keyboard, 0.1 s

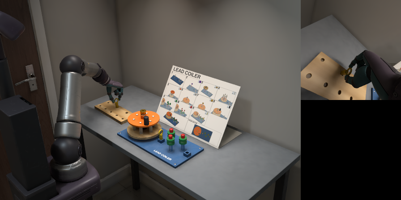R -230 865 1795, 7 99 -8, 75 0 66, 13, tips 15 27 124, 16 66 125, 7 44 68, -10 40 60, -21 40 55. Base. Camera 1733, -2 44 90, 100 5 0

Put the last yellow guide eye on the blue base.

> d1 r17 s2 x13 middle 0 0 -2 ring 0 1 -1 little 0 0 -1
